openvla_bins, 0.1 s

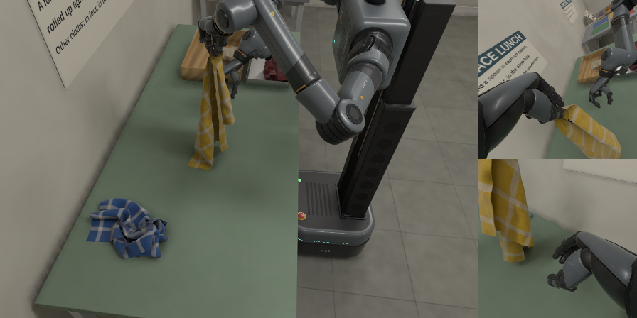R -50 -242 1341, -1 93 37, -98 6 -19, 34, tips 17 22 123, 26 72 125, 6 72 125, -13 40 67. L -69 -317 1026, -12 53 84, 48 77 -42, 0, tips 16 -37 125, 24 -52 125, 6 -51 126, -14 -43 56. Base. Camera 963, 1 -68 -73

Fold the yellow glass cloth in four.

128 128 128 128 128 128 92 128 128 128 128 128 128 128 128 128 128 128 128 128 128 128 128 128 128 0 128 128 128 128 128 128 128 128 128 128 128 128 128 128 128
